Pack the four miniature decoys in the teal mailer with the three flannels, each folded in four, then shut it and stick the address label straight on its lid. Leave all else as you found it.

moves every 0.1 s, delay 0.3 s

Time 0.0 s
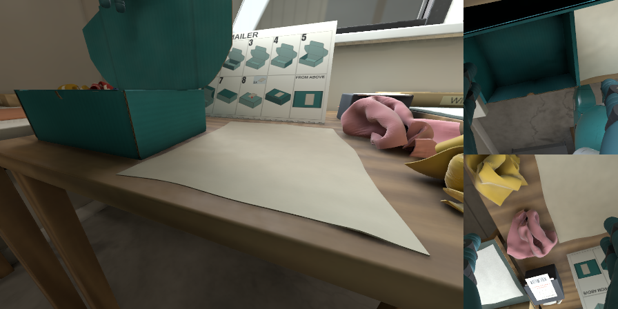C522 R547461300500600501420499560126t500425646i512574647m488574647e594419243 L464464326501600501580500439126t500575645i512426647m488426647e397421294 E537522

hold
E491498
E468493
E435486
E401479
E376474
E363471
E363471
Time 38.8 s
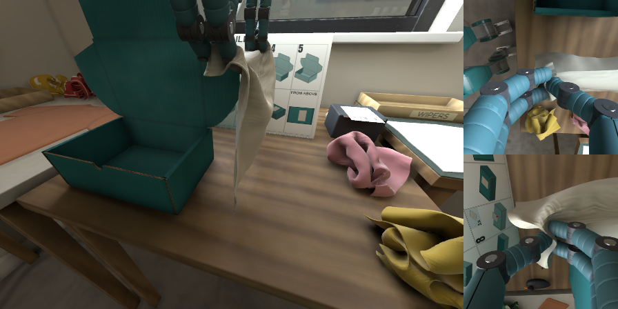C535 R516500348500600500470500405000t500504642i512515646m488517645e567451293 L498499288500600500530500595000t500514644i512503645m488502645e424448292 E500535

hold
hold
hold
hold
hold
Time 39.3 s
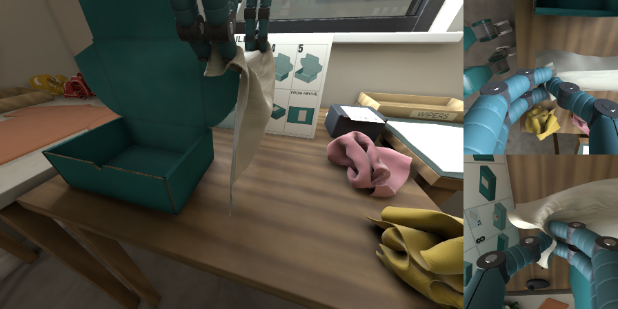C535 R516500348500600500470500405000t500504642i512515646m488517645e567451293 L498499288500600500530500595000t500514644i512503645m488502645e424448292 E500535

hold
hold
hold
hold
hold
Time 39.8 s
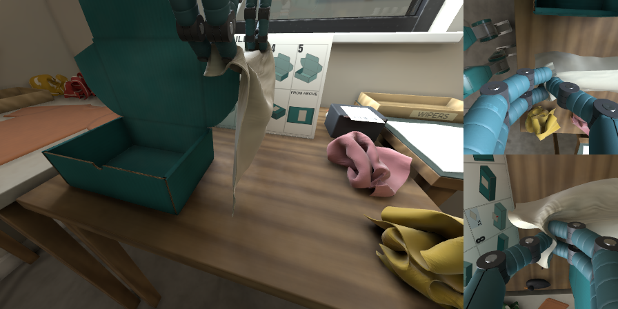C535 R516500348500600500470500405000t500504642i512515646m488517645e567451293 L498499288500600500530500595000t500514644i512503645m488502645e424448292 E500535

hold
hold
hold
hold
hold
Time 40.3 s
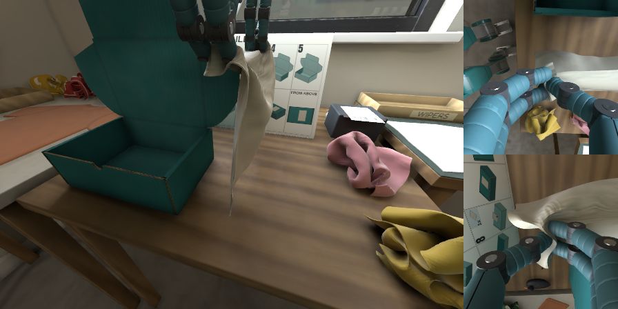C535 R516500348500600500470500405000t500504642i512515646m488517645e567451293 L498499288500600500530500595000t500514644i512503645m488502645e424448292 E500535

R499505500 L499505500
R498510501 L498510500
R498516501 L497516501
R498519501 L498520501
R501521500 L500522500
R505520499 L504521498
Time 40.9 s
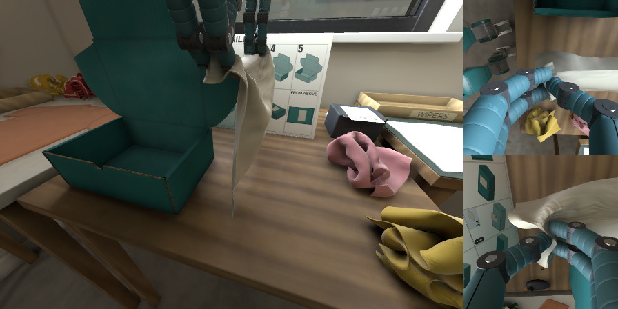C535 R516502348500600500470500405000t500504642i512515646m488517645e566452293 L498501288500600500530500595000t500514644i512503645m488502645e423449292 E500535

R509518497 L509519496
R513517496 L513517496
R515516496e516505498 L515516496
R515516496 L515516495
R515515495 L515516495
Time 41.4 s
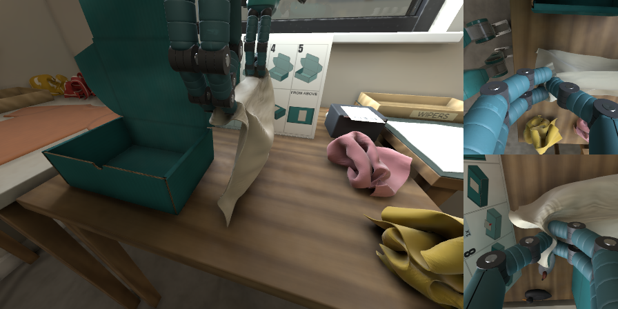C535 R517513347500600500470500405000t500504642i512515646m488517645e569458293 L499512287500600500530500595000t500514644i512503645m488502645e425455293 E500535

R516516495 L515516495
R516515496 L516515495
R516514496 L516514495
R516514495 L516515495
R516515495 L515515495
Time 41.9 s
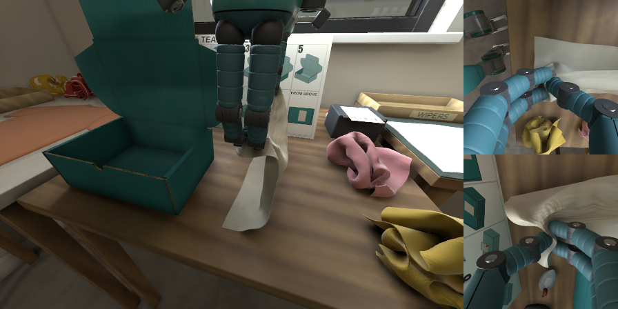C535 R526523350500600501471501404000t500504642i512515646m488517645e580463298 L509522290499600500529500596000t500514644i512503645m488502645e434462299 E500535

R516515495 L516515495
R516515495 L516514496
R516514496 L516514495
R516515496499500500500 L516514495
R516514495 L516515495
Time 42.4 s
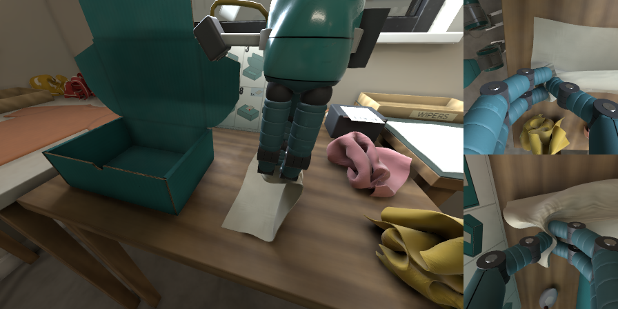C535 R535531348500600500471500404000t500504642i512515646m488517645e588467295 L517530287499600500529500596000t500514644i512503645m488502645e444467299 E500535

R516515495 L515515495
R516514496e513502494 L515515495
R515515495 L516514495
R514513496 L515513496
R513512496 L513512497
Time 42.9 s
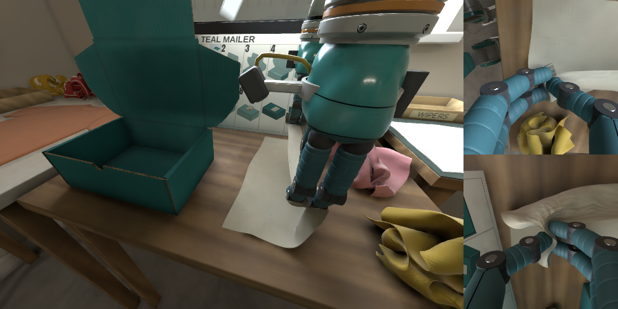C535 R543538345500600500471500404000t500504642i512515646m488517645e595470292 L526538285499600500529501596000t500514644i512503645m488502645e453472298 E500535

R510509497t500514491 L509509497
R506506498 L506506497
R499503501 L500503500
R494503502 L493502502
R488502504 L487502504
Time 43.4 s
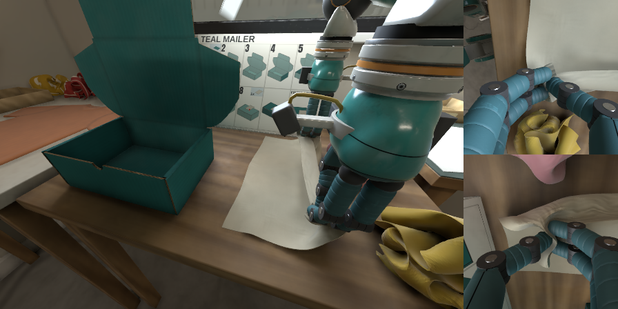C535 R550544337500600500470500405000t500504642i512515646m488517645e599471283 L531543277499600499530501595000t500514644i512503645m488502645e459475292 E500535

R485502504 L485503504
R485502505 L484503504
R485503505 L483503505
R485505505 L484504505
R486506504 L484506504
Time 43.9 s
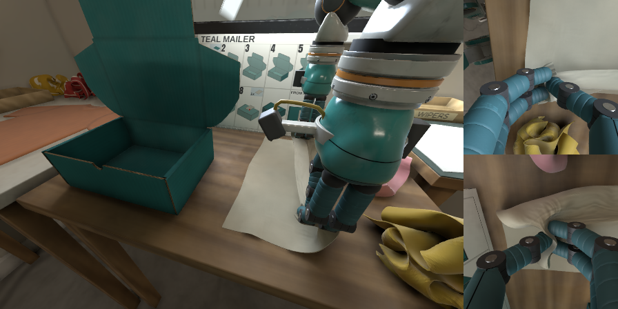C535 R546545338500600500470500405000t500504642i512515646m488517645e596472285 L528544278500600500530500595000t500514644i512503645m488502645e455475293 E500535

R487507504 L485508504
R487508504 L486509504
R488508504 L488508504
R489507503 L489507503
R492505502 L491506502
